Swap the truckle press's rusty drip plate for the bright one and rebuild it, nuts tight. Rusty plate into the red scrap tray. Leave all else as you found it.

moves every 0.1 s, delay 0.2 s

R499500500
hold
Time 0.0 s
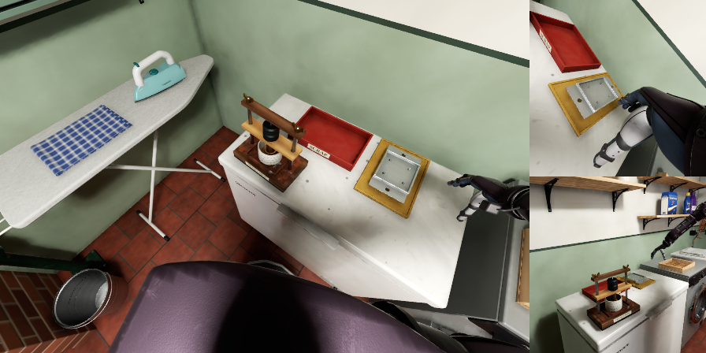C560 R623616301500600500526500597081t513490603i518589604m503590605r489590602l476588586e614529227 E515560

Ri501500500r500491501l500498501
Rm501500500r500464495l502480506
Ri502500500m502500500r502446473l505455497
Rr502455456l506448474
Rl504465460
hold
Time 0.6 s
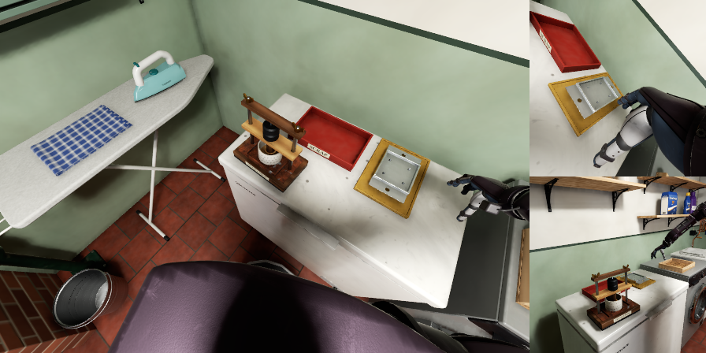C560 R623616301500600500526500597081t513490603i519589604m504590605r489555597l478568591e614529228 E515560

Rl500499486
Rr500500498l501500498
Rr500500498l500500498
R499499499500501500500
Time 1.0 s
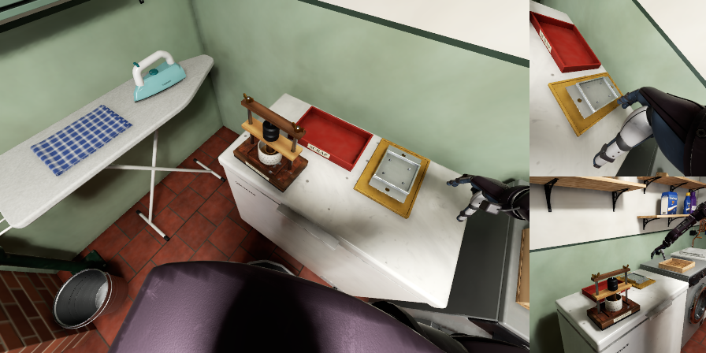C560 R623616301500600500526500597081t513489603i520589604m505590605r491533559l482532552e614529228 E515560

R501498498500502500500r500500498
R502497498501503501500
R504497497502504501500
R505497496502506502500r500500499
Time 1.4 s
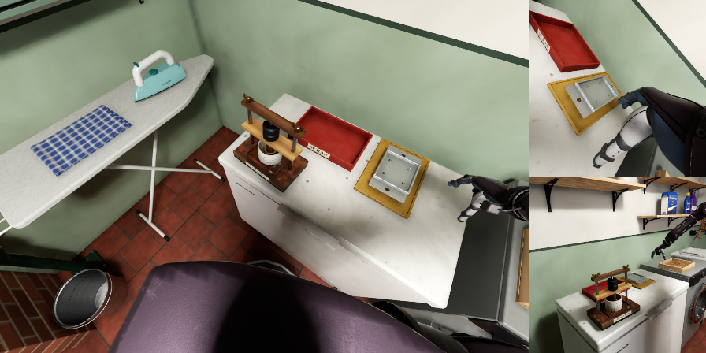C560 R624616300500600500528500596081t513489603i520589604m505590605r491533557l482532551e614529227 E515560

R505496495502507502500e501508487
R505496495502508503500r500501499e501509486
R504497495502509504500e501511486
R503498496503509504500e500510486
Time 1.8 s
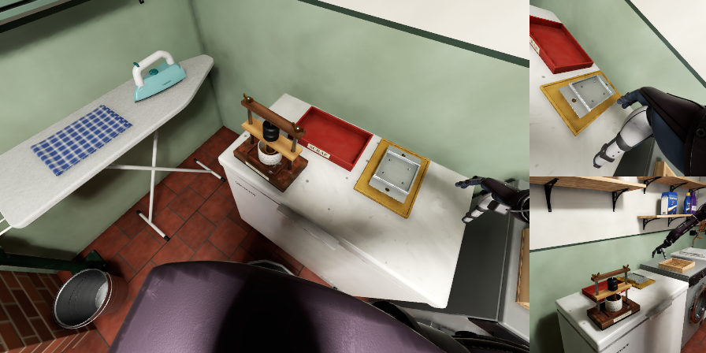C560 R626615299497600503536498593081t513489603i520589604m505590605r491533556l482532550e614530223 E515560

R501499497503509505500e500512485
R498501499503509507500e501517488
R495501502503509508500e501519490
R491502505503508509500e501520492
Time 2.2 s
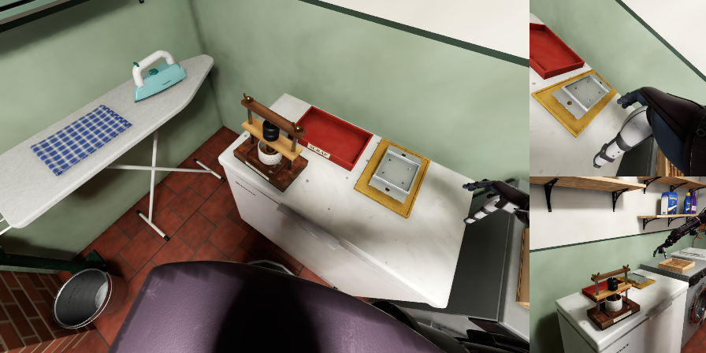C560 R627614297491599508547498588081t513489603i520589604m505590605r491534556l482532550e615534217 E515560

R487503508503507510500e501523495
R483502513504506510500e501524498
R479501518504505511500
R475500522503503511500
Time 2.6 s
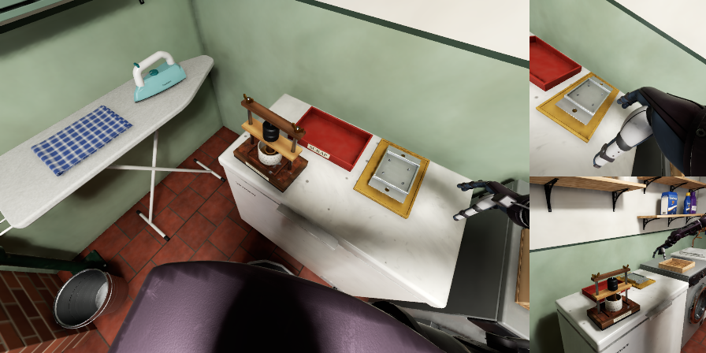C560 R623615300479597514557501582081t513489603i520589604m505590605r491534556l482532550e615543214 E515560

R470496526503501511500e502525513
R466494529502499511500e502520518
R463489533502497510500e502514524
R461486534502495509500e501513528
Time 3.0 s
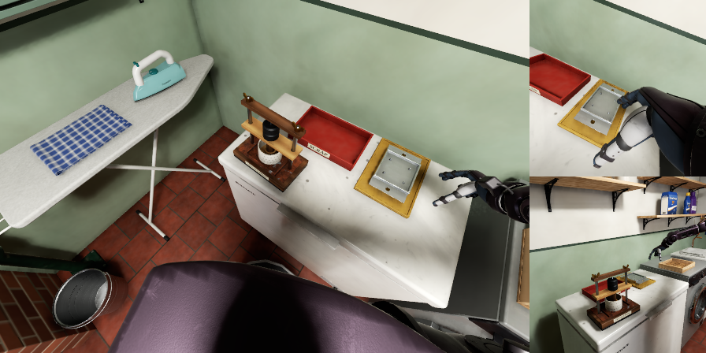C560 R613614309465592519559506580081t513489603i520589604m505590605r491534556l482532550e615553216 E515560

R460481534501493507500e501508530
R459477533501492505500e500504533
R459473531500491503500e500496534
R460471527500491501500e499491533
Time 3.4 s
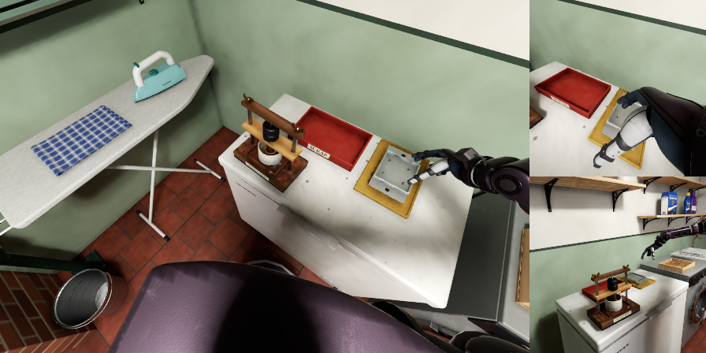C560 R597608322453587517552512585081t513489603i520589604m505590605r491534556l482532550e616558227 E515560

R462467525499491499500e498485534
R465466521499491497500e497480531
R468465517499491494500e496475530
R471465513499492493500
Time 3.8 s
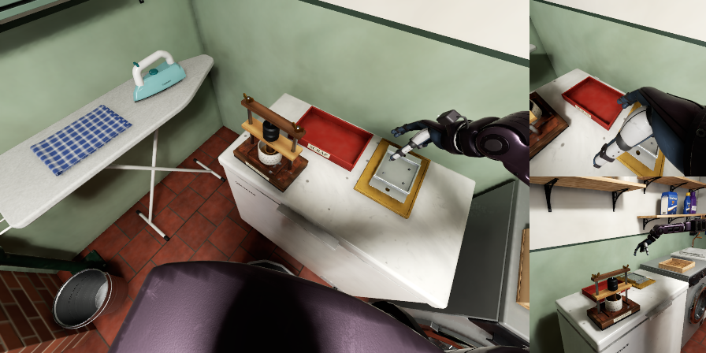C560 R582596333451586510541513590081t513489603i520589604m505590605r491534556l482532550e615555241 E515560

R476465510498493491500e492468524
R480465507498494490500e491462521
R485466505498496489500e490460517
R488468502499497488500e489464513
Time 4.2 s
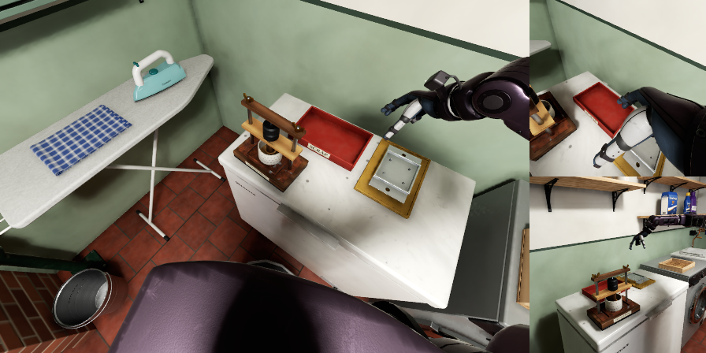C560 R571583337460591503532511594081t513489603i520589604m505590605r491534556l482532550e613545252 E515560

R492469500499498488500e489464508
R495471498499499488500e489465504
R497472497499501489500e489467501
R499473496499501489500e489469499
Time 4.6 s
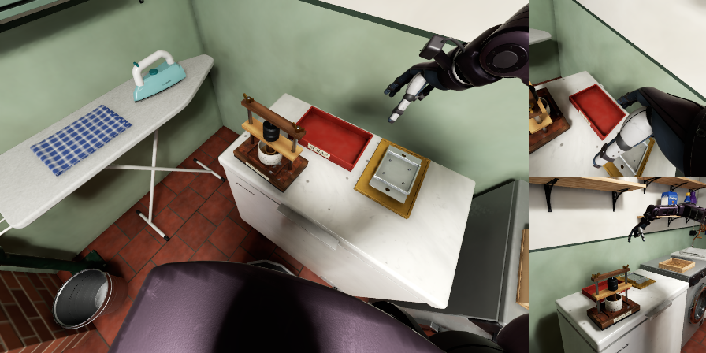C560 R568571338475597500530508595081t513489603i520589604m505590605r491534556l482532550e609529258 E515560

R501476495499502490500e489473498
R502478495500502491500e490475496
R502481495500502492500e491479496
R502483495500502493500e492482496
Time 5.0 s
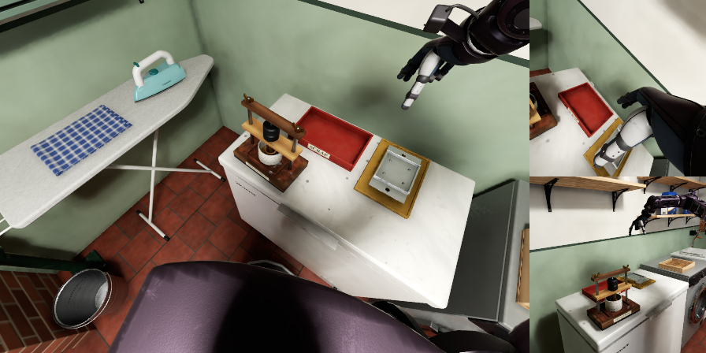C560 R569561337489599499533504594081t513489603i520589604m505590605r491534556l482532550e604517258 E515560

R501486496500502494500e493486496
R501490497500502496500e495490497
R500493498500501497500e497494498
Re499497498
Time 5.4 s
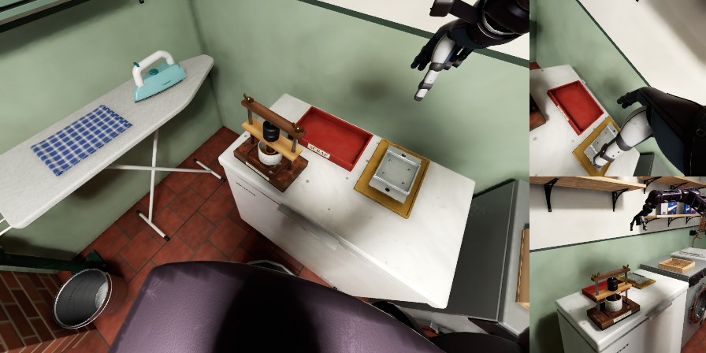C560 R571555335498600500536501593081t513489603i520589604m505590605r491534556l482532550e601509256 E515560

R499499499
hold
hold
hold
hold
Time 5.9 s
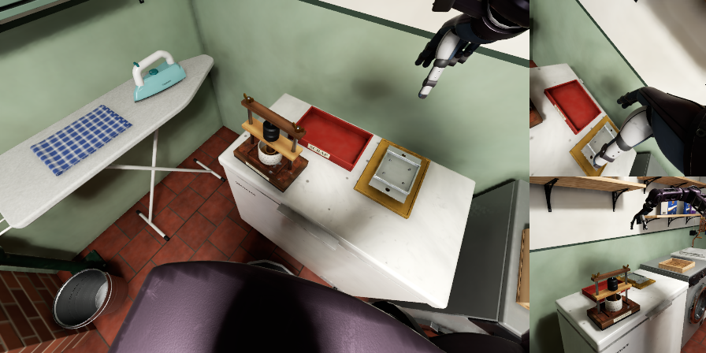C560 R571553335500600500536500593081t513489603i520589604m505590605r491534556l482532550e600507256 E515560

R497499500
hold
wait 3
B501507500
B501519500
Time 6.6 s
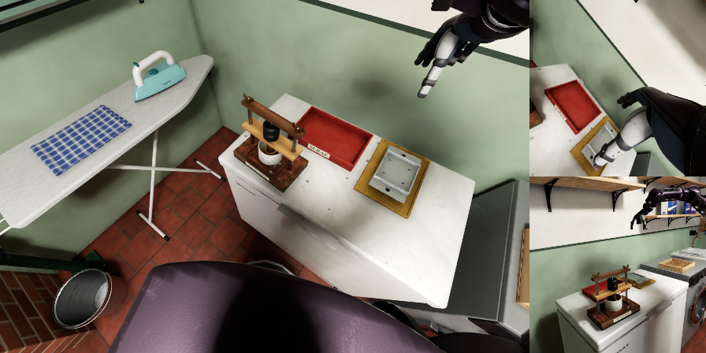C560 R571553335500600500536500593081t513489603i520589604m505590605r491534556l482532550e600507256 E515560

B502534500
B504546501
B505556501
B505562501
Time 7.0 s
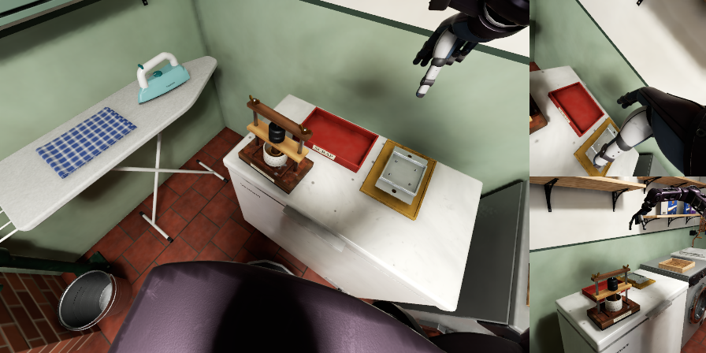C560 R570553335499600500536500593081t513489603i520589604m505590605r491534556l482532550e600507256 E515560

B505564500
B505562500
B504556500
B503546501
